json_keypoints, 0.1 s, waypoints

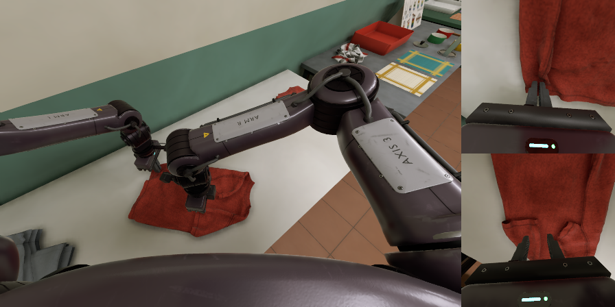R 329 90 74, 0 0 -100, 99 -12 0, 37. L 491 300 17, 0 1 -100, -99 11 1, 4. Base. Head 0 54. Camera 127 2 636, 58 0 -81, 0 -100 0
{"right": {"points": [328.8, 90.0, 193.6, 300.7, 93.2, 73.6, 357.0, 86.4, 73.7]}, "left": {"points": [491.8, 299.1, 137.3, 479.5, 301.4, 17.4, 503.0, 298.7, 17.3]}, "base": [0.0, 0.0, 0.000], "head": [0.000, 0.949]}

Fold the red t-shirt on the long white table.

{"right": {"points": [329.7, 90.9, 194.0, 301.4, 93.1, 74.0, 357.7, 86.3, 74.0]}, "left": {"points": [494.6, 299.4, 134.3, 482.2, 301.1, 14.2, 508.8, 298.1, 14.4]}, "base": [0.2, 0.2, 0.000], "head": [0.000, 0.947]}
